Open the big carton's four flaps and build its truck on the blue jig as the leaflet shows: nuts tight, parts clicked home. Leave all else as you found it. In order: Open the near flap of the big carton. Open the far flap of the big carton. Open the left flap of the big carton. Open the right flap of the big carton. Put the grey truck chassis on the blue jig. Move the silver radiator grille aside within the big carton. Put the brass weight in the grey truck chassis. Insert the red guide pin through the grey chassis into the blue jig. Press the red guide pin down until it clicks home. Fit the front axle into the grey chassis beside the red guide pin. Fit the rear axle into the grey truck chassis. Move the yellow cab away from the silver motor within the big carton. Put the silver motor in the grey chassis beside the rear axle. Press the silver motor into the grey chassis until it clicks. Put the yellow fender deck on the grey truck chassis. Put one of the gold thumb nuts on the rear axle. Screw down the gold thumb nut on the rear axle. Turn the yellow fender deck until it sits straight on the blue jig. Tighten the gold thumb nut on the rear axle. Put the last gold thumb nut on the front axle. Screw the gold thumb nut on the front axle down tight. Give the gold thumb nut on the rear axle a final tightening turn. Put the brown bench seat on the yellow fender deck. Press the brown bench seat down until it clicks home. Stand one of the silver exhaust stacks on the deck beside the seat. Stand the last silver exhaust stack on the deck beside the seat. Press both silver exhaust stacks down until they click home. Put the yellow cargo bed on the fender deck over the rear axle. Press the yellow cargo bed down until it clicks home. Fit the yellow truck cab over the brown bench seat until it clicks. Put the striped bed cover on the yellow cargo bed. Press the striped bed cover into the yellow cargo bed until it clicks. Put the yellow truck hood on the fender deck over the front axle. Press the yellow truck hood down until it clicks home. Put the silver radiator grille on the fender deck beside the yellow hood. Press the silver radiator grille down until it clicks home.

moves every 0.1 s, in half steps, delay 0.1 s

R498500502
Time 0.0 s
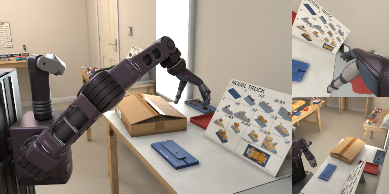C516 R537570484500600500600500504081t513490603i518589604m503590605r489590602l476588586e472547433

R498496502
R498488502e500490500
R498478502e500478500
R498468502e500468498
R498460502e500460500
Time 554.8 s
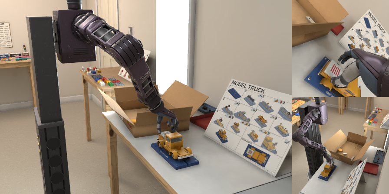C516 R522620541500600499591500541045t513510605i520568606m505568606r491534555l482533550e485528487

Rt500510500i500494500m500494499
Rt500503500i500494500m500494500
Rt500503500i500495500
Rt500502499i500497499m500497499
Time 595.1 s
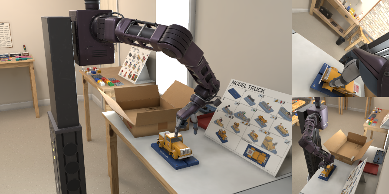C516 R537608507501600500403501475047t512499605i512580606m505536563r492534556l482533550e523521484

R500476500500538502500e485490484
R498478502500538500500
R498480502500540500500
R498482502500538500500
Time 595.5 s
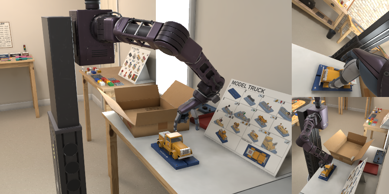C516 R537603507500600500400500503049t512498605i512581605m505536563r492534556l482533550e520518480

R500482500500536500500
R498482500500532500500
R498488502500520500500
hold
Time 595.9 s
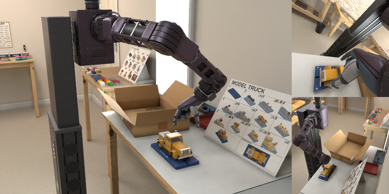C516 R537600507500600500404500527049t512498605i512581605m505536563r492534556l482533550e515518476

hold
R500500502500500500500
hold
R498496500
R498484500e500482502
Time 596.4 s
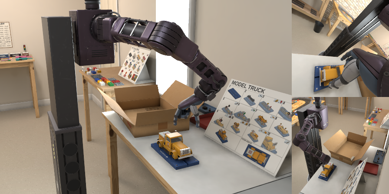C516 R537600507500600500404500528049t512498605i512581605m505536563r492534556l482533550e515518476

R498466502e502464502
R499452504e502452502
R498444502e498452498
R498442500e495450497
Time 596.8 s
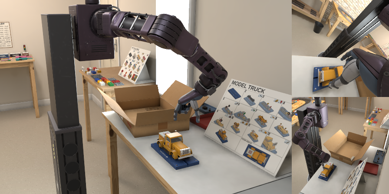C516 R537593507500600500404500528049t512498605i512581605m505536563r492534556l482533550e515511476

R498446500e498452498
R498454502e502454502
R498464502e505456505
R498478502e507470505
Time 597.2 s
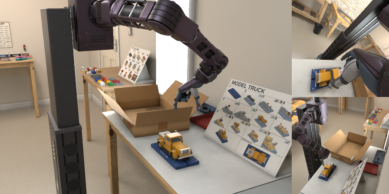C516 R537582507500600500404500528049t512498605i512581605m505536563r492534556l482533550e514501476

R498492502
hold
hold
hold
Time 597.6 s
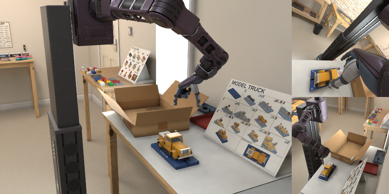C516 R537580507500600500404500528049t512498605i512581605m505536563r492534556l482533550e515497476

hold
hold
hold
hold
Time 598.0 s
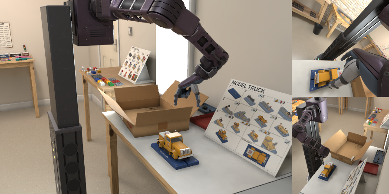C516 R537580507500600500404500528049t512498605i512581605m505536563r492534556l482533550e515497476

hold
hold
hold
hold
